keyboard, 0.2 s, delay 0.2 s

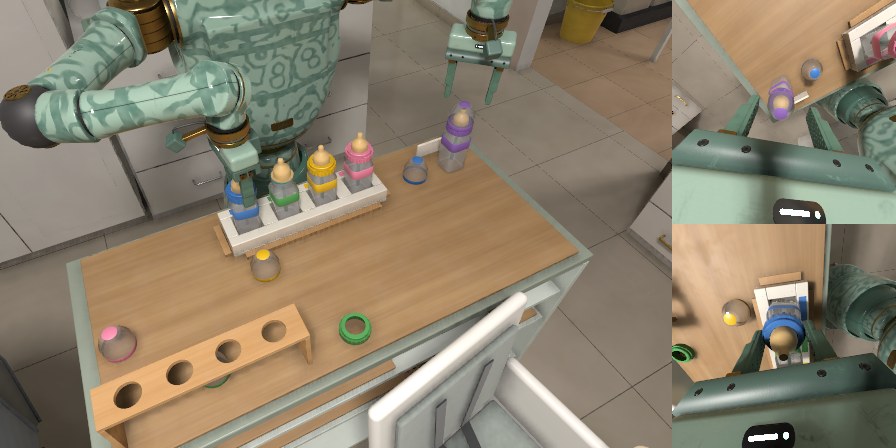R -174 589 593, -1 100 1, -53 -1 85, 55. L 254 502 766, 0 100 -1, -95 0 30, 66. Base. Camera 725, 0 76 65, 100 0 0

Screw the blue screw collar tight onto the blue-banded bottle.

R> e4 x6
